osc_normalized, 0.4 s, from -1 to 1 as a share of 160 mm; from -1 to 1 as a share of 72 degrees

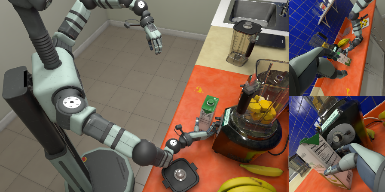R 622 -296 100, 73 68 0, 68 -73 0, 68, tips 13 2 106, 18 80 107, 3 84 106, -10 85 102. L 498 10 364, 4 -19 -98, -16 97 -19, 43, tips 12 -12 105, 20 -68 105, 5 -68 105, -8 -34 56. Camera 173 -771 955, 21 65 -73, 93 -37 -6

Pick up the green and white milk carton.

[0.128, 0.107, 0.000, 0.000, 0.000, 0.000, -0.96, 0.000, -0.009, -0.002, 0.000, 0.003, 0.002, 0.000, 0.002, 0.001, 0.000, 0.000, 0.000, 0.017, -0.010, -0.100, 0.036, -0.007, -0.159, -0.09, 0.000, 0.000, 0.000, 0.000, 0.000, 0.000, 0.000, 0.000, 0.000, 0.000, 0.000, 0.000]
